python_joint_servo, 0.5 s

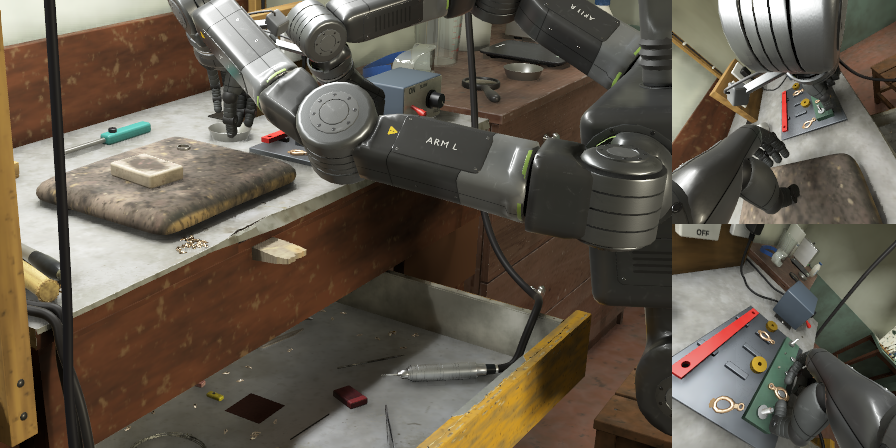R joints 128 6 -121 70 109 -110 147, 545 -121 946, -4 0 -100, -12 -99 0, 13, tips 17 27 107, 17 67 108, 7 43 74, -10 41 64, -22 40 58. L joints 102 5 -49 36 85 -91 -47, 653 26 1003, 0 0 -100, -20 98 0, 40, tips 15 -20 124, 21 -74 125, 4 -74 125, -12 -75 122, -28 -77 109. Torso joints 180. Base. Camera -160 1397 1458, 40 -84 -36, -90 -44 2
right.servo_j([2.235, 0.108, -2.104, 1.225, 1.899, -1.921, 2.570])
right.gripper.move(0.013)
right.move_thumb(0.017, 0.027, 0.107)
right.move_index(0.017, 0.067, 0.108)
right.move_middle(0.007, 0.043, 0.074)
right.move_ring(-0.010, 0.041, 0.064)
right.move_little(-0.022, 0.040, 0.058)
left.servo_j([1.787, 0.081, -0.859, 0.637, 1.490, -1.586, -0.814])
left.gripper.move(0.040)
left.move_thumb(0.015, -0.020, 0.124)
left.move_index(0.021, -0.074, 0.125)
left.move_middle(0.004, -0.074, 0.125)
left.move_ring(-0.012, -0.075, 0.122)
left.move_little(-0.028, -0.077, 0.109)
torso.move(0.180)
base.move(0.000, 0.000, 0.000)

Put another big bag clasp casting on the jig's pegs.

right.servo_j([2.258, 0.110, -2.157, 1.039, 1.790, -2.004, 2.357])
right.move_middle(0.007, 0.044, 0.073)
right.move_ring(-0.010, 0.041, 0.065)
right.move_little(-0.021, 0.040, 0.059)
left.move_thumb(0.015, -0.019, 0.124)
left.move_middle(0.004, -0.075, 0.125)
